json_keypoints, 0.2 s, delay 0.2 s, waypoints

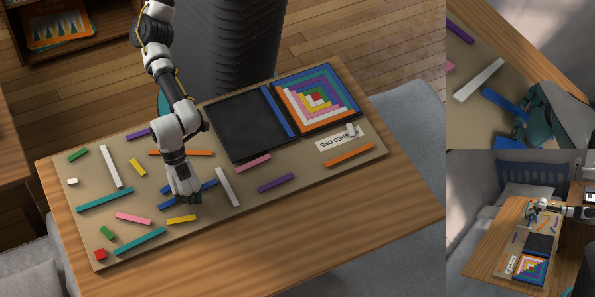R 504 -578 15, 0 0 -100, 98 -19 0, 4, tips 18 32 107, 18 59 109, 6 43 74, -10 40 66, -22 39 59. Base. Camera 1110 -1049 1563, -37 35 -86, 64 77 4
{"arm": {"points": [504.7, -577.2, 135.1, 492.4, -575.3, 15.2, 516.5, -579.8, 15.1], "thumb": [17.7, 31.6, 107.1], "index": [18.2, 59.0, 108.9], "middle": [6.3, 43.2, 74.2], "ring": [-9.9, 40.3, 65.9], "little": [-21.7, 39.1, 59.2]}, "base": [0.0, 0.0, 0.000]}

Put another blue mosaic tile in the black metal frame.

{"arm": {"points": [504.5, -577.4, 134.6, 493.3, -575.7, 14.6, 515.0, -579.8, 14.6], "thumb": [17.7, 33.1, 105.0], "index": [19.2, 56.2, 106.8], "middle": [6.3, 43.2, 72.2], "ring": [-9.9, 40.3, 63.9], "little": [-20.7, 39.1, 57.8]}, "base": [0.0, 0.3, 0.001]}
